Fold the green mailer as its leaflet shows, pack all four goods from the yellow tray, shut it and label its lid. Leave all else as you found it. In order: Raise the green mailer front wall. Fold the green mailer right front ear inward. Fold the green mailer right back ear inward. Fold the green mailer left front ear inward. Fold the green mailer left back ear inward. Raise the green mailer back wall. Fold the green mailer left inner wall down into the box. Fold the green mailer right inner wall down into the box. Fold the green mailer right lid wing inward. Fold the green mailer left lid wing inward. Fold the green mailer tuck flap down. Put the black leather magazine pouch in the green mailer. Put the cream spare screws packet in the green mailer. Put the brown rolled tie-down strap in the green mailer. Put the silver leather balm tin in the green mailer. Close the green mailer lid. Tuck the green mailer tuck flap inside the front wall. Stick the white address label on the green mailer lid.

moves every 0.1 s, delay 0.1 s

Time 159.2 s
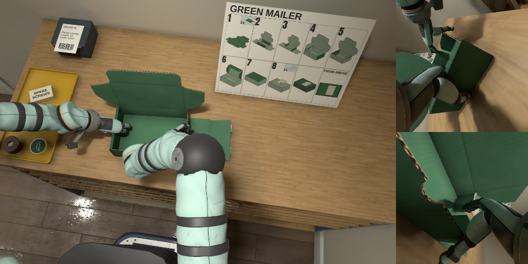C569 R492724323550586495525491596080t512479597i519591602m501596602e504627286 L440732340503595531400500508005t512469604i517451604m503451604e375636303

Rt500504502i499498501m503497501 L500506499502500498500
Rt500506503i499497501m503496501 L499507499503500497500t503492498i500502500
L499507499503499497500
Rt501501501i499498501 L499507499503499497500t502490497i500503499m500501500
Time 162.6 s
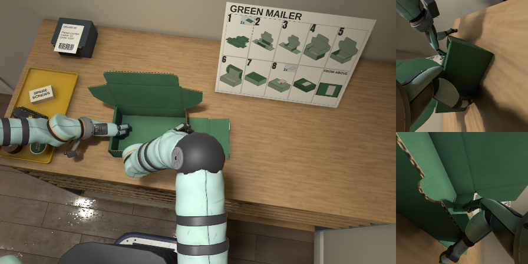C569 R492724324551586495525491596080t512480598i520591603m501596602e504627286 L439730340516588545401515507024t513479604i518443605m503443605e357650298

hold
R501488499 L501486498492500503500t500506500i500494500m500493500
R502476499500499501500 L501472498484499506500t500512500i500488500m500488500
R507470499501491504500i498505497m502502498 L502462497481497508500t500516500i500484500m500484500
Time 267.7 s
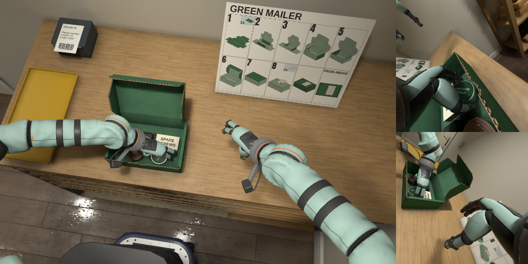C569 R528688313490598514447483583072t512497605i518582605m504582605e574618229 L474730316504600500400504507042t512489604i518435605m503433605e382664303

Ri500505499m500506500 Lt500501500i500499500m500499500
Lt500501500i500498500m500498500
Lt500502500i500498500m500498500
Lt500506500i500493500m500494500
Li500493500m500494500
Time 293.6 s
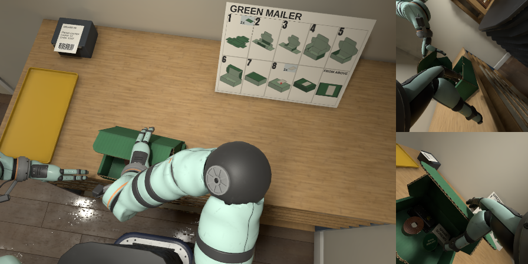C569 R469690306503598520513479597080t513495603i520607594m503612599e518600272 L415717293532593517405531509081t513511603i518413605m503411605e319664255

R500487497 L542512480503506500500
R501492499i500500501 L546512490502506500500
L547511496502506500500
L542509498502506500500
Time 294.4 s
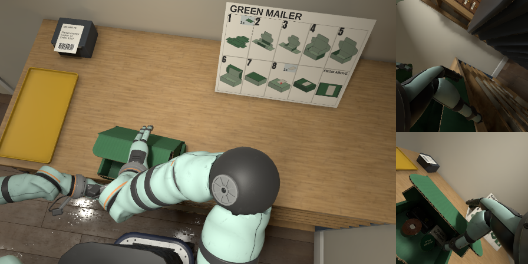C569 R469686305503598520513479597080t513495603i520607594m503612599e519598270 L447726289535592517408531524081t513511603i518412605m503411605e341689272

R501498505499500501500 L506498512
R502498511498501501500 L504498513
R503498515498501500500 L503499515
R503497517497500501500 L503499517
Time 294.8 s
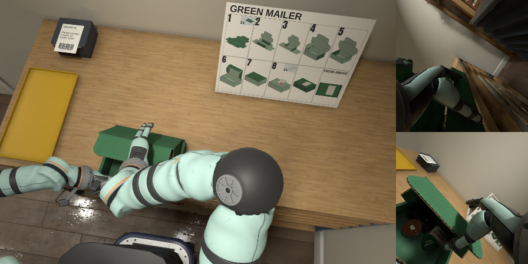C569 R470686310503598518514482597080t513495603i520607594m503612599e521599270 L449726295535592517408531525081t513511603i518412605m504411605e343688276

R503497519497500501500 L503499518
R503497520497500501500 L503498518e507501506
R503497518497500501500 L503498517
R503497514498501501500 L503499514501500500500
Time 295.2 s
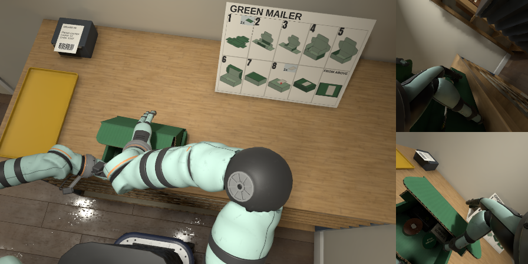C569 R471686318501599513514487598080t513495603i520607594m503612599e525602271 L450726302535592516408531524081t513511603i518412605m504410605e346688279

R502498511499501500500 L502498511
R501498506499500500500 L501498507
R501498502 L501499504
hold
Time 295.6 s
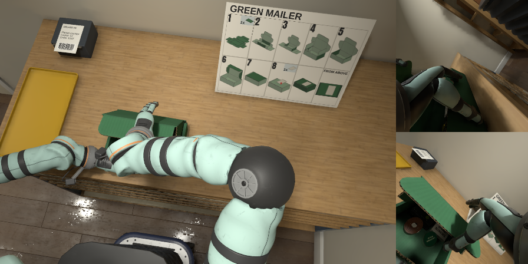C569 R471685322501599510515490598080t513495603i520607594m503612599e525603272 L451726307535592517408531525081t513511603i518412605m504410605e348688280

hold
L500498499m499500500
hold
R500498499t500499501i499489507m500479506 L498498498
R500496497t500502502i498480510m500477507 L485495493500499500500
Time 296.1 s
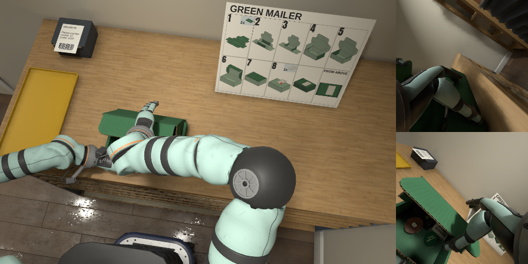C569 R471685322501599511515489598080t513494603i520605596m503608601e526603272 L451726307535592517408531525081t513511603i518412605m503410605e347687280

R499493494t500510503i498478510m500479505 L469491488499497500500
R499489492t499500500i499487505m500489501 L455488491498494500500
R499487492t500505501i499491503m500496501 L447486497497491500500m501500500
R499486495t500495499i500499500m500499500 L447485507496490500500
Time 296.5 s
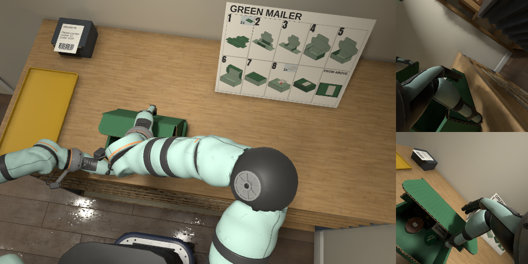C569 R471682320501599511515489598075t513498605i518585605m503586605e526600270 L435722304534592518407531518081t513511603i518412605m503410605e332678270

R501487499t500496499m500498500 L451483518495490501500
R502488503499500500500e500494495 L459482531494492501500
R503490506m500499500 L468482543493494500500
R503495509498501500500i500503499 L479483550493496500500
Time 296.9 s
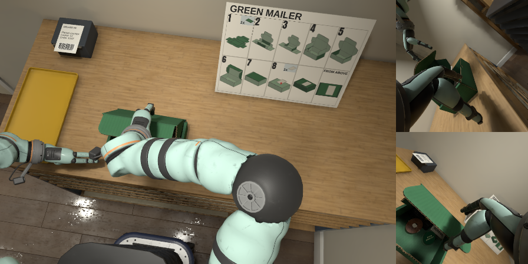C569 R471677321501600510515490598076t513495604i518581607m503585605e526598267 L413714318531594514405532501081t513511603i518412605m504410605e325669265

R503499511498501500500 L490484554493498501500
R503501512498501500500 L503488555494500501500
R503502511498501501500 L515491554496501500500
R503501509 L524494552496502500500
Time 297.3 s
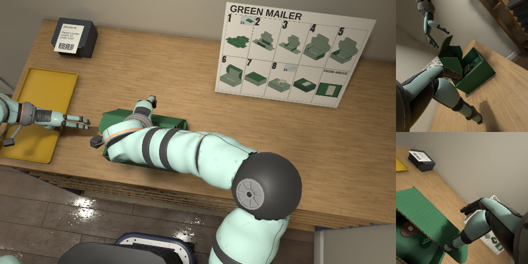C569 R472677327501600506517494598076t513494604i518581607m503585605e526600269 L413709342532595504405532498081t513511603i518412605m504410605e339672281

R503500507499501500500 L530497548496503501500
R502500503 L541503536497505500500
L550508523498505499500
L555513512498505500500
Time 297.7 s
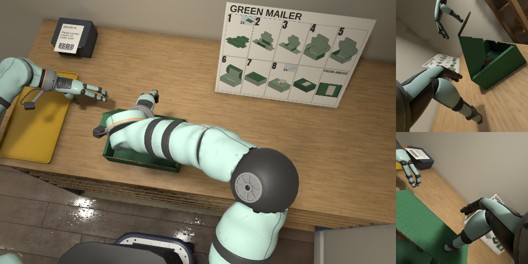C569 R472678329501600505518495598076t513494604i518581607m503585605e526601270 L430711359534594496406534503081t513511603i518412605m504410605e365673297

L557517503498506500500
L555521495499505500500
L552524488499504500500
L544523485499503501500
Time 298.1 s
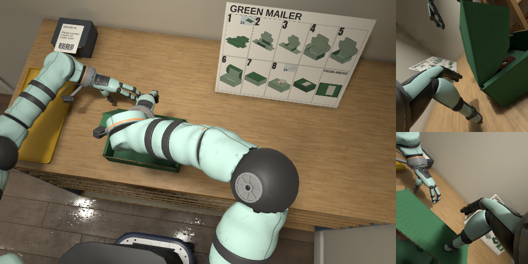C569 R473678329501600505518495598076t513494604i518581607m503585605e526601270 L454721358534593489407535509081t513511603i518412605m504410605e392675301

L534519485499502501500
L519510488
L505502488
L498498490
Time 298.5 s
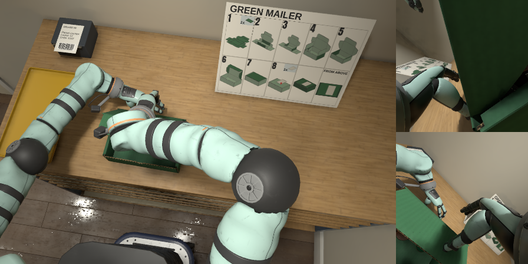C569 R473678329501600505518495598076t513494604i518581607m503585605e526601270 L464726353533593487407534511081t513511603i518412605m504410605e397678299

L497498492
hold
hold
hold
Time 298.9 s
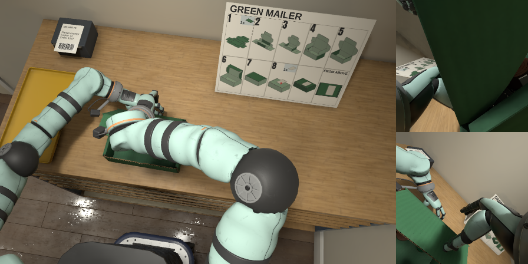C569 R472678329501600505518495598076t513494604i518581607m503585605e526601270 L463726351533594487407534511081t513511603i518412605m504410605e394679299

R500504498
R500510496
R499512492
R499513489
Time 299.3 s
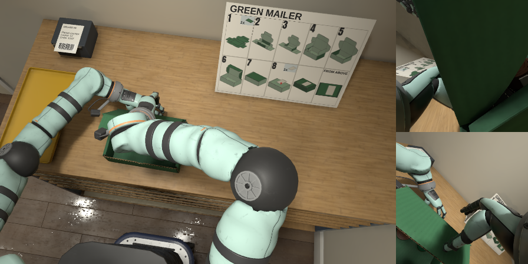C569 R472681328501600505518495598076t513494604i518581607m503585605e525602271 L463727351533594487407534511081t513511603i518412605m504410605e394679299

R498515486501500500500
R498518484502500500500
R498520486502500500500
R498520489502500500500
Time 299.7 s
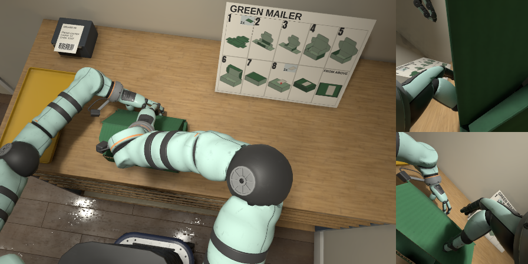C569 R472689322501600507518493598076t513494604i518581607m503585605e524605274 L463726351533594487407534511081t513511603i518412605m504410605e394679299

R498520491503500499500 Lt501499500
R499520493504500499500
R499518495505500499500 Lt501500500
R500516497505500499500
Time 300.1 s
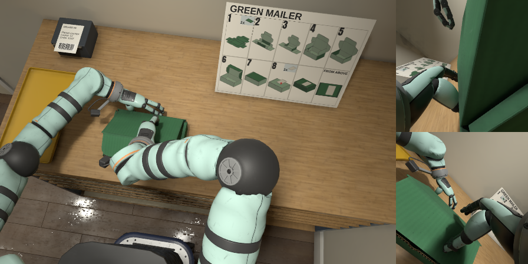C569 R471699319502599513517487598077t512493604i518581607m503585605e520610278 L463726351533594487407534511081t513510603i518412605m504410605e394679299

R500514498505500499500
R500511499505500500500t501502501
R500509499503500500500
R500507499503500499500t501504501
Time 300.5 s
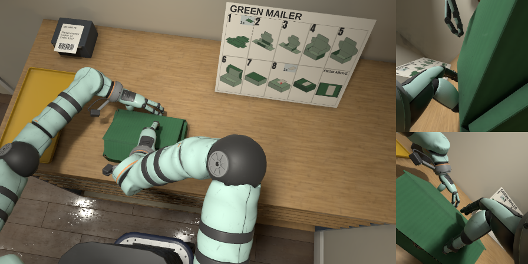C569 R471705319503598519517481597079t512491604i518581607m503585605e518615280 L463726351533594487407534511081t513510603i518412605m504410605e394679299

R500504500503500499500
R500503500502500500500t501505502
Re503506502 Lt500500499
R501499500501500500500t501506502 Le507500499
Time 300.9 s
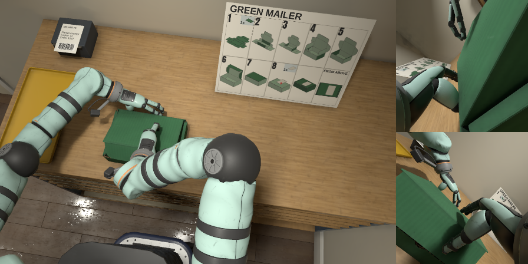C569 R471707319504598521517478596078t512492604i518581607m503585605e517617281 L463726351533594487407534511081t513510603i518412605m504410605e393680299

hold
R500499499 Lt500501500
hold
Li500498499
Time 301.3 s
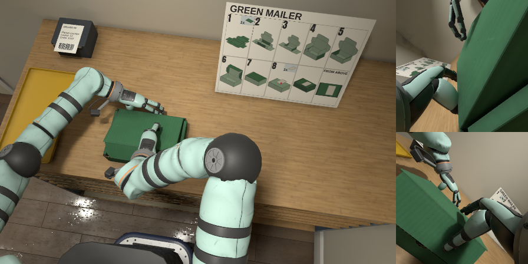C569 R471707319504598522517478596076t512494605i518581607m503585605e517617282 L463726351533593487407535511081t512511603i517412605m504410605e395680298

Lt501499500i501497499
Lt501498500
Lt501498501
Lt501498501
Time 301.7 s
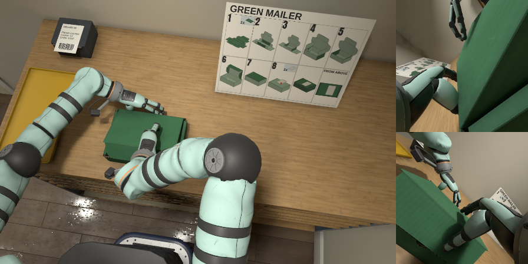C569 R471707319504598522517478596076t512494605i518581607m503585605e517617282 L463727351533593487407534511081t513510603i518410604m504410605e395680298

Lt501497501
Rt502503500
Lt501498500
hold
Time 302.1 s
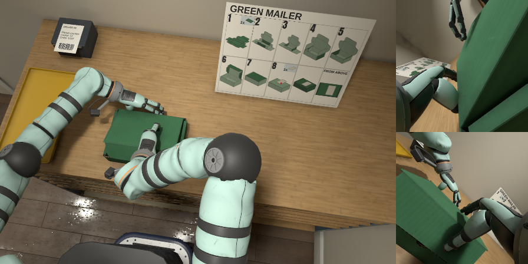C569 R471707319504598522517478596076t513494604i518582607m503585605e517617282 L463727351533593487407534511081t513506604i518410604m504410605e395680298

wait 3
Lt501500499i501500500
hold
Lt501500500
Rt502503501 Lt501501500
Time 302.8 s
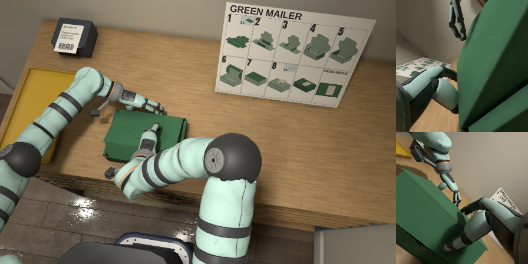C569 R471707319504598522517478596077t513494604i518582606m503585605e517617282 L463727351533593487407534511081t513506603i518411604m504410605e395680298

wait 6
Lt501500500
Rt501503501
hold
hold
hold
hold
Li500499500
hold
hold
hold
Rt502503501
hold
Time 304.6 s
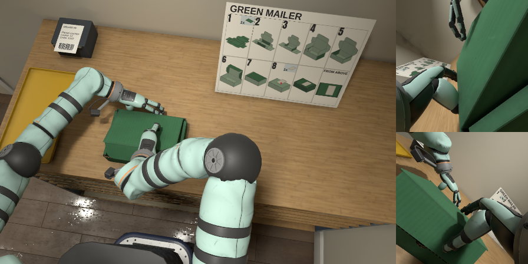C569 R471707319504598522517478596077t513494605i518582606m503585605e517617282 L463726351533593487407535511081t514506603i518411604m504410605e395680298

hold
hold
Li501500500
hold
Ri500502499
Rt501503501 Li500499500
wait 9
Li501499499
hold
hold
hold
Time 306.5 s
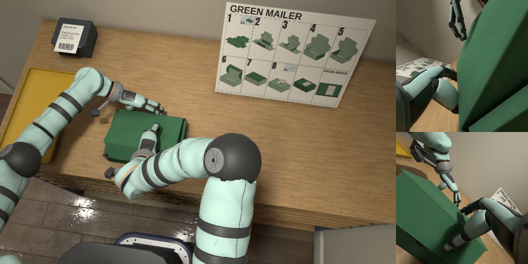C569 R471707319504598522517478596076t513494605i518581607m503585605e517617282 L463727351533593487407534511081t514506603i518411604m504410605e395680298

Lt500500499
Li501500500
Li501502501
Li500504501
R500498500 Lt500500501i500505502
R500498503 Li500505502
